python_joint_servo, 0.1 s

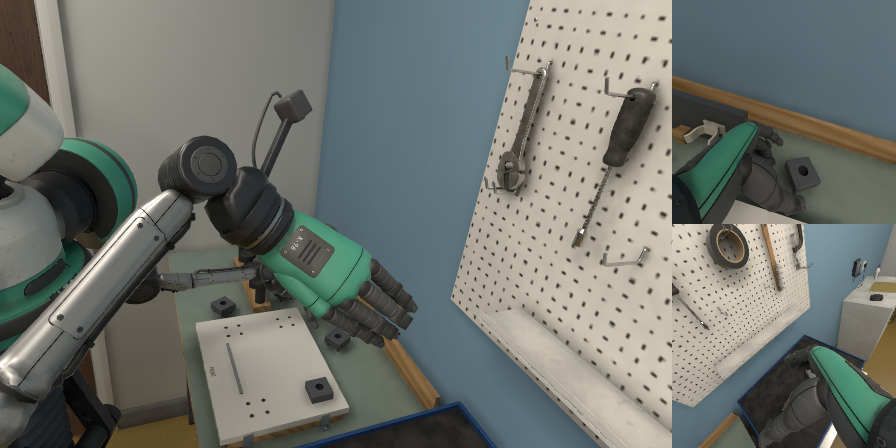R joints 94 46 -57 104 -114 85 -73, 535 -108 575, 34 66 -67, 82 -56 -13, 96, tips 15 -12 123, 21 106 124, 4 106 125, -13 107 122, -28 104 102. L joints -1 19 32 74 54 -34 17, 481 522 37, 62 -42 -66, -56 -83 1, 54, tips 15 1 124, 15 -94 125, 6 -43 74, -10 -41 66, -21 -39 59. Torso joints 450. Base. Camera 510 -544 852, -3 90 -44, 99 8 11
right.servo_j([1.647, 0.798, -0.995, 1.818, -1.983, 1.489, -1.275])
right.gripper.move(0.096)
right.move_thumb(0.015, -0.012, 0.123)
right.move_index(0.021, 0.106, 0.124)
right.move_middle(0.004, 0.106, 0.125)
right.move_ring(-0.013, 0.107, 0.122)
right.move_little(-0.028, 0.104, 0.102)
left.servo_j([-0.011, 0.336, 0.551, 1.294, 0.942, -0.598, 0.305])
left.gripper.move(0.054)
left.move_thumb(0.015, 0.001, 0.124)
left.move_index(0.015, -0.094, 0.125)
left.move_middle(0.006, -0.043, 0.074)
left.move_ring(-0.010, -0.041, 0.066)
left.move_little(-0.021, -0.039, 0.059)
torso.move(0.450)
base.move(0.000, 0.000, 0.000)

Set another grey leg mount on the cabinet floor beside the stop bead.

right.servo_j([1.647, 0.800, -0.994, 1.819, -1.982, 1.489, -1.275])
left.servo_j([0.028, 0.337, 0.529, 1.224, 0.951, -0.561, 0.273])
left.gripper.move(0.055)
left.move_thumb(0.015, 0.000, 0.124)
left.move_ring(-0.010, -0.041, 0.065)
